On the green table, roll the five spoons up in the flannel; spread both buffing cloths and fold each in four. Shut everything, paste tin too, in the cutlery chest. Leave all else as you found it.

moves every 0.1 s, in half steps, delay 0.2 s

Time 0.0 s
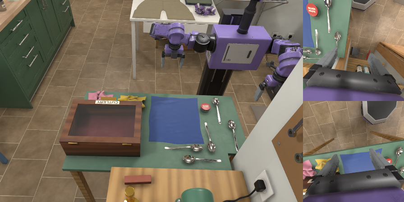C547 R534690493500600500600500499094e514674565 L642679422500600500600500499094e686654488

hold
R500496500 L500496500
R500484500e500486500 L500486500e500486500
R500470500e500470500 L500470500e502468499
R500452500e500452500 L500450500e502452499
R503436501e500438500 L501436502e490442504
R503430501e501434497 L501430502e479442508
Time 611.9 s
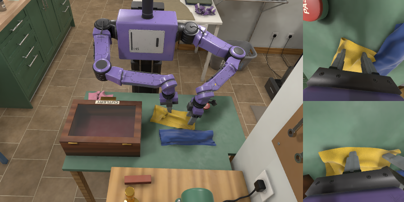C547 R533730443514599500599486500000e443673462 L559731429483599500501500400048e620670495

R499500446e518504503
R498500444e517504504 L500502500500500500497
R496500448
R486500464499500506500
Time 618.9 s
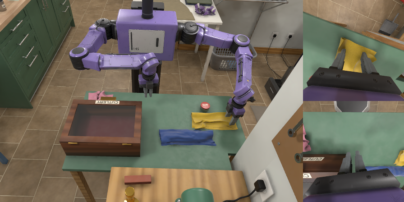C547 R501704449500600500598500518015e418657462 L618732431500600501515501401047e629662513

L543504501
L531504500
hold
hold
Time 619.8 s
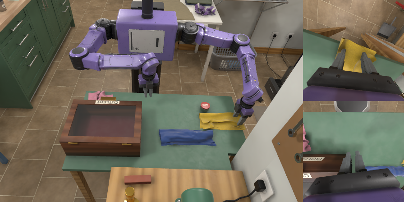C547 R501704449500600500598500518015e418657462 L627732431500600500516500401047e629661513

L522502500
L523502499
L523502499
L521502499
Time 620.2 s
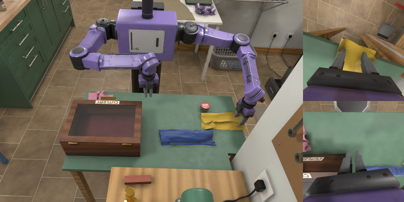C547 R501704449500600500598500518015e418657462 L630732431500600500516500401047e629661514

L516502499
L509502499499500498500
L504502500
hold
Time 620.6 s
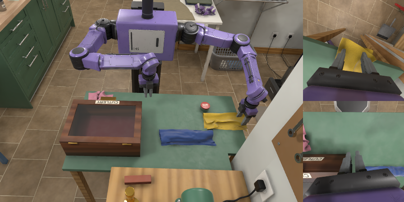C547 R501704449500600500598500518015e418657462 L633732431500600500516500401047e629661513

hold
L502488499501506502500
L503476498500514504503
L503464498498524508500
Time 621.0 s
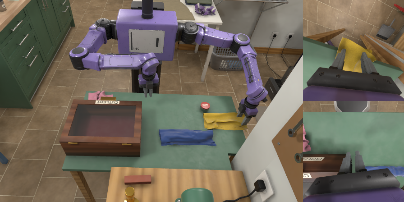C547 R501704449500600500598500518015e418657462 L633732431500600500515500401047e629661514

L503458498495532510504
R498500501 L504460500491540513500
L508466497490544514500
L511474498488544515500
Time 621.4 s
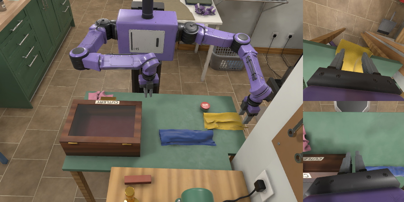C547 R501704449500600500598500518015e418657462 L633726431495600499500499400053e630660515

L510480496488544515504
L508482497486544516500
L508484497485544514500
L509486499485544514500
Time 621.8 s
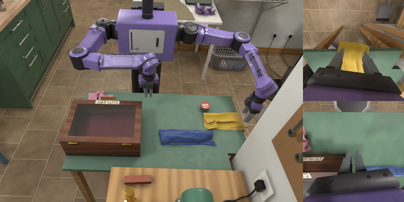C547 R501705449500600500598500518015e418657462 L635722430486599495476491403057e630659516

L509488499485544514504
L509492499485544514500
L509496499484544515500
L508498497480542513500
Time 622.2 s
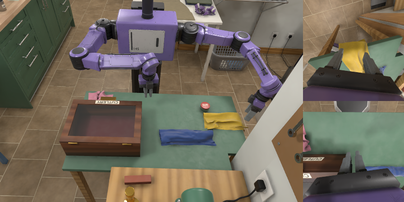C547 R501705449500600500598500518015e418657462 L636720430477597491455481413061e630659517

L508500497475540513503
L508500497474540514500
L506500498474538514500
L506502498474538514500
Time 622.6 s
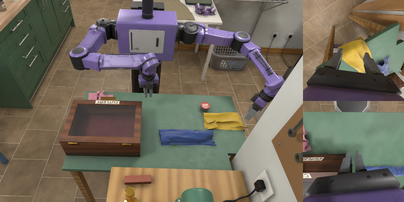C547 R501705449500600500598500518015e418657462 L638720430467593486438467428064e630659517

L506504498473538513504
L506506498473538513500
L504506500473538513500
L504508500473538513500
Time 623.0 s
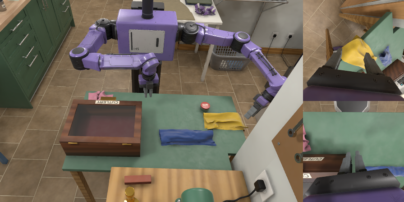C547 R501705449500600500598500518015e418657462 L639721430456588481428453449068e630660516

L504510500472538516500
L502516499472536516500
L502520499470534517503
L501524497474528514500e489532471
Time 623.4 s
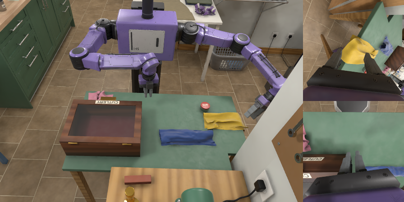C547 R501705449500600500598500518015e418657462 L639722430445581479424441472068e629662513

L499528498479522511500e488542477
L498528497483516511500e484556479
L500532500487512509503e482564483
L501532502487510509500e479568482
